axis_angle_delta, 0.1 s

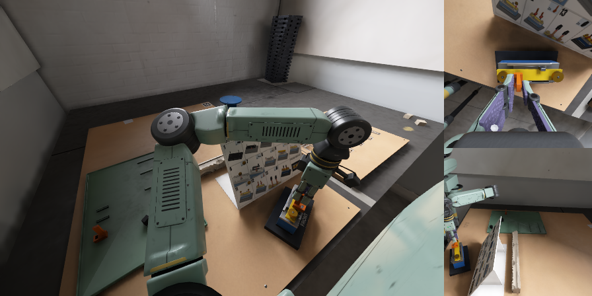R 341 -404 170, 2 0 -100, 37 -93 1, 15. Base. Camera 230 -45 576, 67 -41 -62, -52 -86 0

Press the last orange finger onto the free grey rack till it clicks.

position: 0.4 0.7 3.6; rotation: 0.11 -0.14 0.98 1.0
